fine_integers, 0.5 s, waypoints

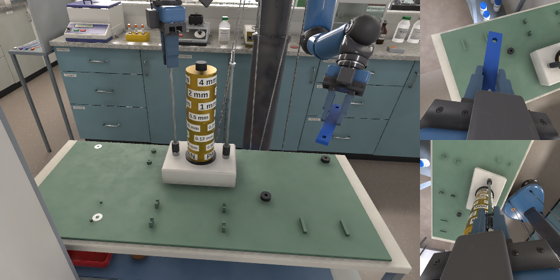R 681 24 345, 0 0 -100, -55 -84 0, 15. L 531 400 231, 58 0 -82, 0 -100 0, 27. Base. Camera 1188 435 547, -72 -42 -56, -52 86 2
68110,2379,34477,30088,-8981,-40,1481,53063,39984,23125,-29946,67,-9496,2688,0,0,0

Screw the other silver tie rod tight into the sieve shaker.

68154,2400,34433,19918,-24293,-45,0,53105,40004,23108,-29950,65,-9490,0,4,-6,-2
